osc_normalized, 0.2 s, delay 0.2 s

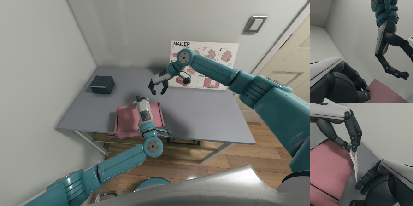R 540 -115 146, 0 4 -100, 22 97 4, 23, tips 15 28 124, 21 66 126, 4 66 125. L 477 -16 169, 87 14 -47, -47 -7 -88, 0, tips 15 -40 124, 21 -51 125, 4 -51 125. Base. Camera 134 -15 580, 61 -12 -78, -19 -98 0

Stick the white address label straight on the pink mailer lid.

[0.000, 0.000, 0.000, 0.000, 0.000, 0.000, 0.52, 0.000, 0.000, 0.000, 0.000, 0.000, 0.000, 0.000, 0.000, 0.000, -0.106, 0.008, -0.018, 0.058, 0.003, -0.091, 1.00, 0.000, 0.000, 0.000, 0.000, 0.000, 0.000, 0.000, 0.000, 0.000, 0.000, 0.000, 0.000]
